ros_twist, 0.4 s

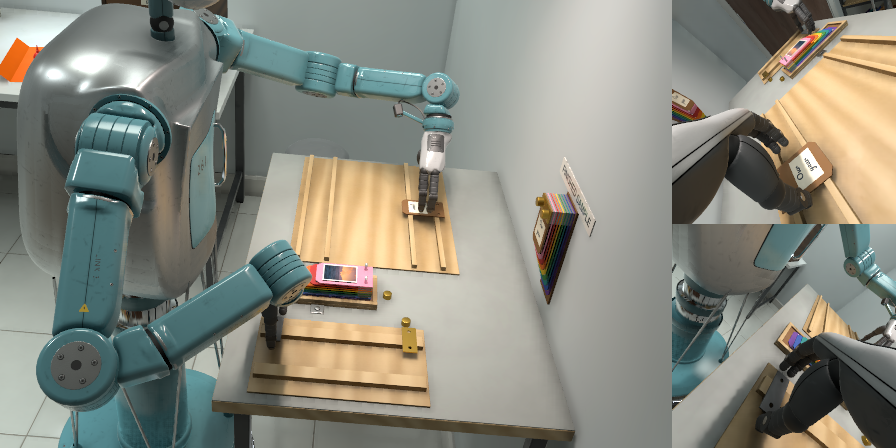R 301 -229 21, 0 1 -100, -1 100 1, 65, tips 15 7 125, 21 86 125, 4 87 126. L 566 184 43, 0 0 -100, -1 100 0, 65, tips 15 -7 125, 21 -87 125, 4 -86 125. Base. Camera 390 -1080 808, 0 83 -56, 100 5 7

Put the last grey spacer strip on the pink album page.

right_twist: {linear: {x: 0.000, y: -0.001, z: -0.007}, angular: {x: 0.00, y: 0.00, z: 0.00}}
right_gripper: {position: 0.058}
right_thumb: {thumb_x: 0.000, thumb_y: 0.007, thumb_z: 0.000}
right_index: {index_x: 0.000, index_y: -0.013, index_z: 0.000}
right_middle: {middle_x: 0.000, middle_y: -0.014, middle_z: 0.000}
left_twist: {linear: {x: 0.000, y: 0.000, z: 0.000}, angular: {x: 0.00, y: 0.00, z: 0.00}}
left_gripper: {position: 0.065}
left_thumb: {thumb_x: 0.000, thumb_y: 0.000, thumb_z: 0.000}
left_index: {index_x: 0.000, index_y: 0.000, index_z: 0.000}
left_middle: {middle_x: 0.000, middle_y: 0.000, middle_z: 0.000}
cmd_vel: {linear: {x: 0.000, y: 0.000}, angular: {z: 0.000}}
